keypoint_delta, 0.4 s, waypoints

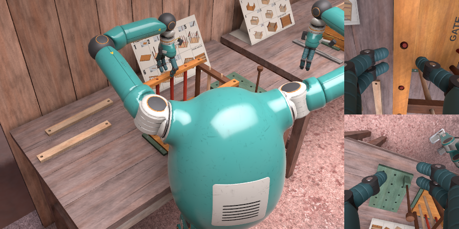R 545 854 1303, -1 100 0, -48 0 -88, 41, tips 0 -30 145, 12 28 147, -12 29 146. L -28 921 1352, -1 100 3, 63 3 -78, 37, tips 0 29 146, 12 -26 147, -12 -26 147. Base. Camera 1179, -1 65 76, 100 1 0

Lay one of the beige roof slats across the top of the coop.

R500500500502500504497500496t500500500i500501500m500501500 L433474514528502467473499535t500521500i500477500m500477500 B500500500
